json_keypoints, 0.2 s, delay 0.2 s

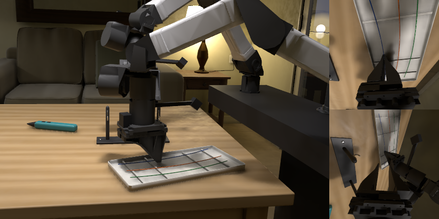R 450 -50 131, 3 67 -74, -2 74 67, 28. L 467 66 19, 0 0 -100, -21 98 0, 1. Camera 645 825 329, -23 -94 -24, -97 23 4
{"right": {"points": [446.2, -131.2, 219.7, 450.1, -68.0, 115.1, 449.2, -32.9, 147.1]}, "left": {"points": [466.6, 65.4, 138.7, 464.5, 76.0, 18.8, 468.9, 55.8, 18.7]}}

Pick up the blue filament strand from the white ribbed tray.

{"right": {"points": [446.2, -131.0, 219.8, 450.2, -68.0, 115.1, 449.2, -32.8, 147.0]}, "left": {"points": [470.0, 64.7, 164.4, 469.1, 60.6, 44.1, 472.5, 41.0, 46.4]}}
